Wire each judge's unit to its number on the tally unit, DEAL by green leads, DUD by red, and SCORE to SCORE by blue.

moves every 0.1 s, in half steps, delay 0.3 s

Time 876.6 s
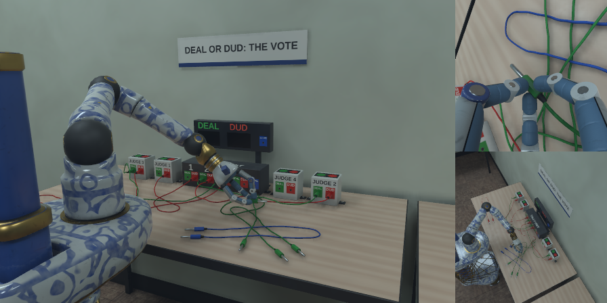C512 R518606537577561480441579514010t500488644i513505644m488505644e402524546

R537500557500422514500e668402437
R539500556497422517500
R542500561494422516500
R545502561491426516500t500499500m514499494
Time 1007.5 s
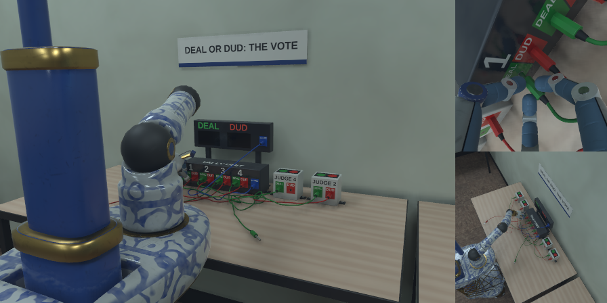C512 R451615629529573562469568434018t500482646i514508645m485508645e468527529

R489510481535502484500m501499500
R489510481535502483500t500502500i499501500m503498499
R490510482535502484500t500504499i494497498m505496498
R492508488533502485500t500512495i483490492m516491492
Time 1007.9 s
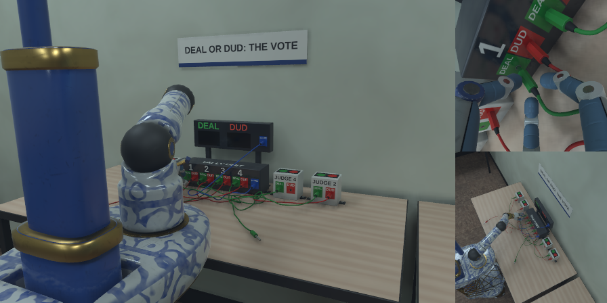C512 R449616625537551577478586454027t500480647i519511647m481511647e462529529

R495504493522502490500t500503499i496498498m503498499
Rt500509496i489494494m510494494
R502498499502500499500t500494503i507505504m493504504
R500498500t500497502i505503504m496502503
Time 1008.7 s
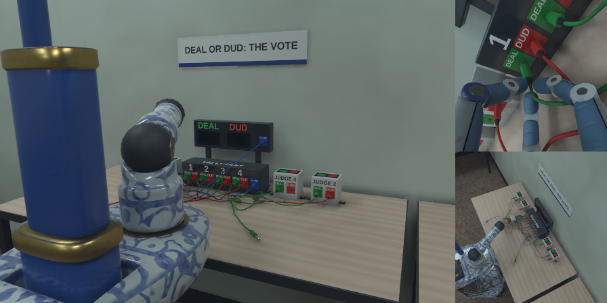C512 R448617622543526587489597477014t500485646i513507646m488507645e456537531

Rt500515492i481490488m517490489
R501500502t500502500i497499499m502499500
R507498510t500509496i488493493m510494494
R511496517t500514492i481489487m516491489
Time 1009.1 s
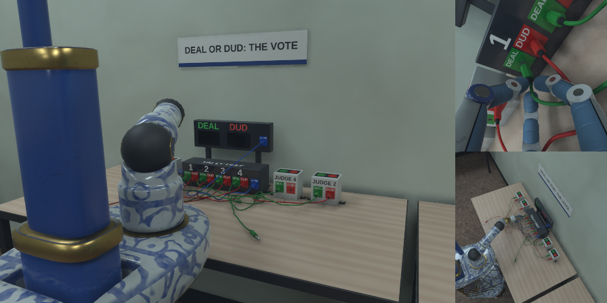C512 R448617622543526587489597477007t500489647i511506647m490506646e456537531

R516496520t500510495i486492492m511493493
R519496524t500505498i492495496m506497497
R517498525t500503499i494496498m503498499
R516498523i494496497
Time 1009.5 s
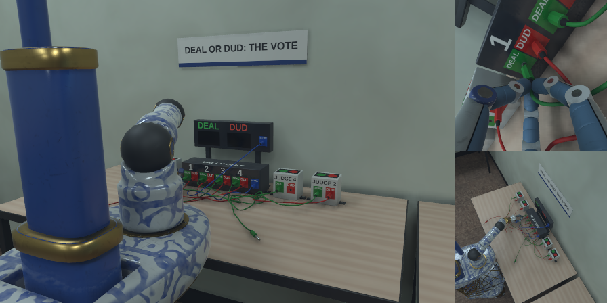C512 R448617624543526587489597477000t500492645i508505645m494504644e456538531

hold
R514498517
Rm504497498
hold
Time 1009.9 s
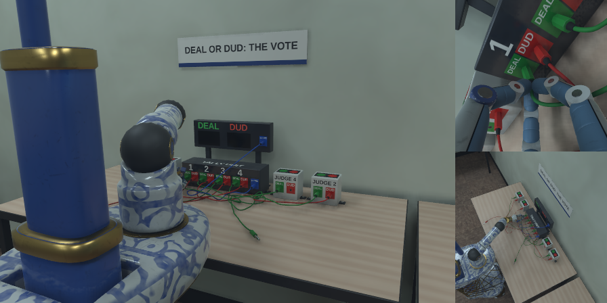C512 R450617626543526587488596476001t500493645i508506645m493504645e457538531

R512500514
R506500508
R500500500i494495498
R498500497t500498500i498497499m500499499
R498500497t500491501i505502501m494504501
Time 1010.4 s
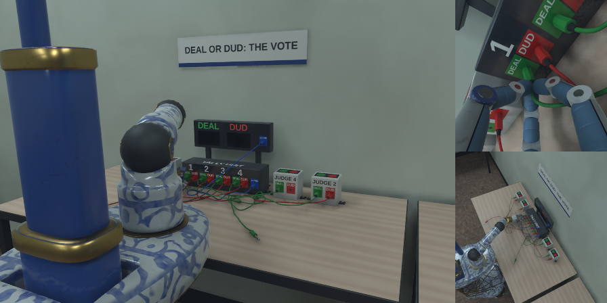C512 R450617626543526586488596476001t500493645i508506645m493504645e457538531

R499500496t500487501i509505501m489507501
R496496491t500488501i510505501
R490478478t500494501i509505501m493504501
R485456464498504501500i508504501
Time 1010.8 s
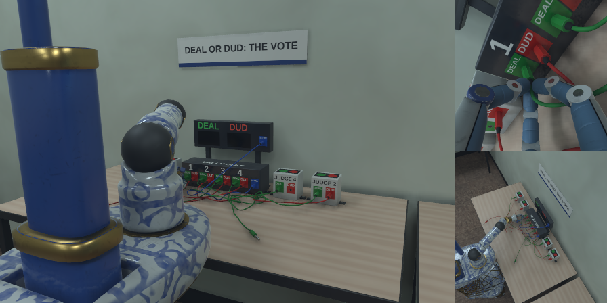C512 R449617625543526586488597477011t500485646i511506646m489506646e457538531

R489438452487518509500i505503501
R496432445474532515500i500500501
R508440441462542526500i498499500
R521452442456546535500i497499500
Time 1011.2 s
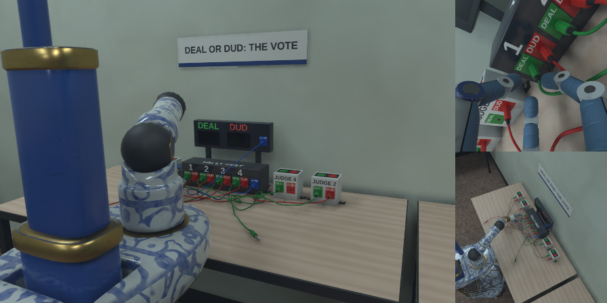C512 R447609618547530583485595474028t500479647i521512647m482510646e457528529

R529458444458548541500
R535462442465552541500
R539462437477558530500
R540462431488562518500
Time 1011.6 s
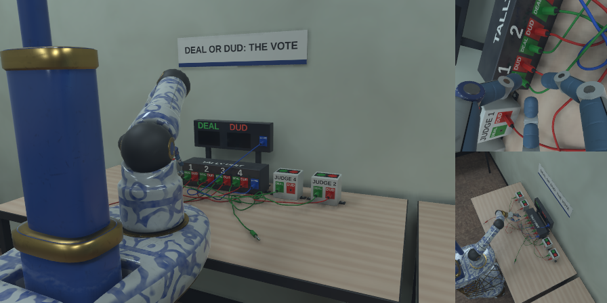C512 R451598604557563553453578458026t500479647i519511647m482510646e464513525

R541460429496562508500
R541460429498556501500
R538464438498544501500
R528474452496532505500
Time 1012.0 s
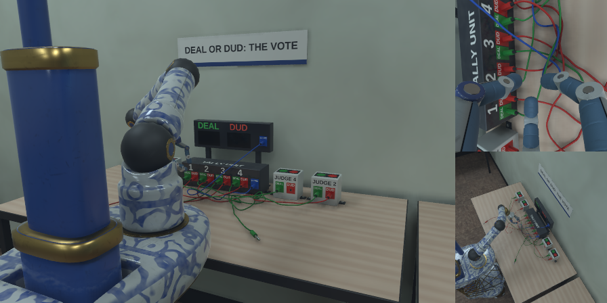C512 R459591589562576520427565477026t500479647i518511647m482510646e469507521

R517486472496518505500
R506496491498508501500e511502498
hold
hold
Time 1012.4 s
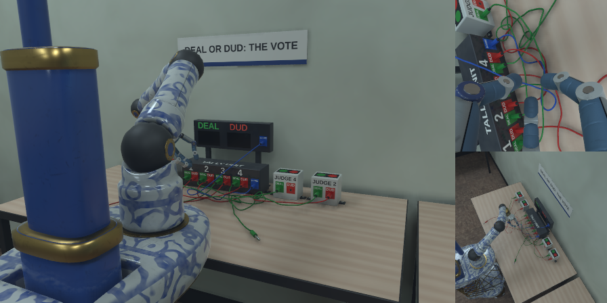C512 R465585579563577505423563494026t500479647i518511647m482510646e472503518

R522508490500512500500
R547518477500528500500
R569528470500542500500
R577532467500552500500
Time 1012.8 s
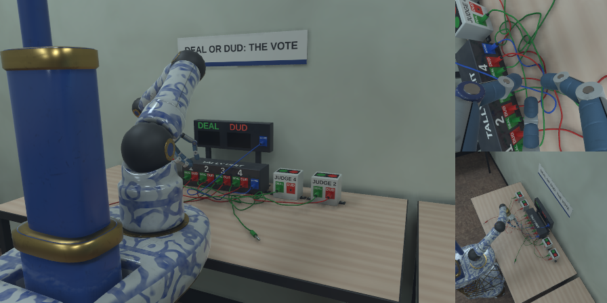C512 R467586577563577502423563498026t500479647i518511647m482510646e474503518

R570530467500546500500
R557522473500534500500
R530512484500518500500
R511504495500506500500
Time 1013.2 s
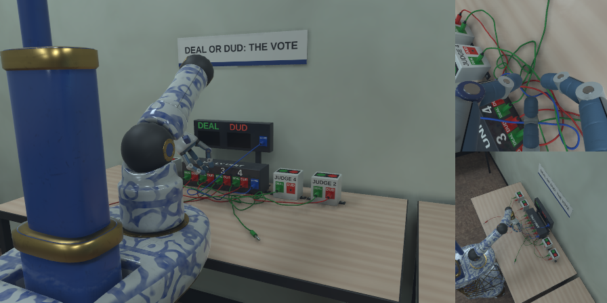C512 R482592570560577481426563523026t500479647i518511647m482510646e481507518

hold
hold
R511506480500508500500
R523512460500520500500e528500488
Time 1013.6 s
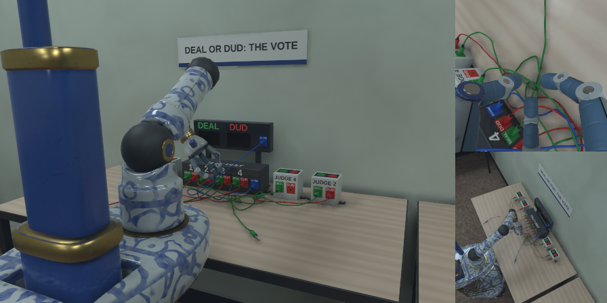C512 R486594568558578476428563530026t500479647i518511647m482510646e483508518

R538518442500532500500
R546524430500540500500
R549526423500548500500
R550526420501554502500
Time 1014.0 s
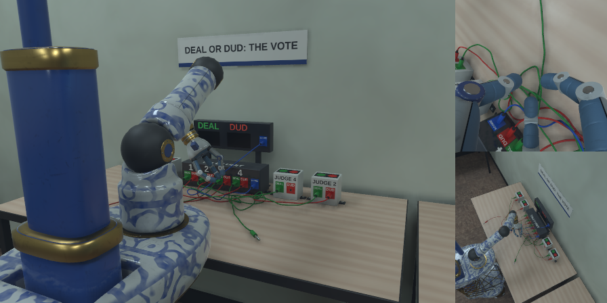C512 R491596560555577468433563539026t500479647i518511647m482510646e488508516

R551526419498556501500
R551528419498554501500e542494469
R548532421500548500500e516480477
R544538426500542500500e498476487
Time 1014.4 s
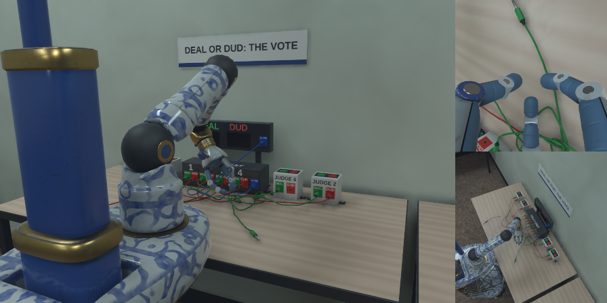C512 R500601545541578453450563559026t500479647i518511647m482510646e495507511

R533542441500528500500e493490497
R521542459500512500500e497502502
R508526480e498504504
hold
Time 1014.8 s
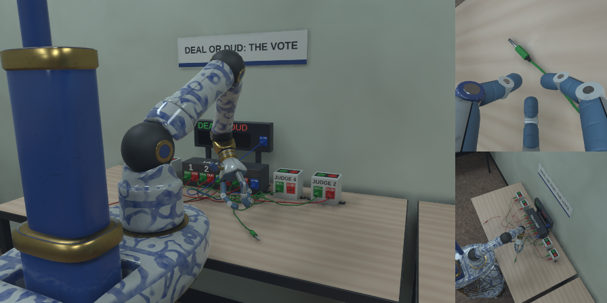C512 R510610527522578441474563573026t500479647i518511647m482510646e500504506

R500500500
hold
R502502496
R509514474501502502500
R518528452e507496493
